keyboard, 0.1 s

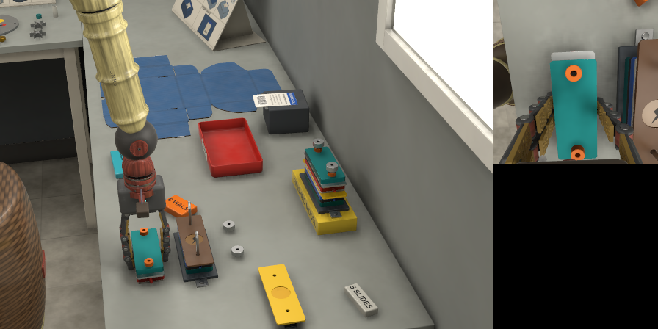R -221 1038 1383, 0 100 0, 98 0 20, 59. Base. Camera 1059, -1 51 86, 100 1 0

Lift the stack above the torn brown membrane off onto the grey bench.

> z9
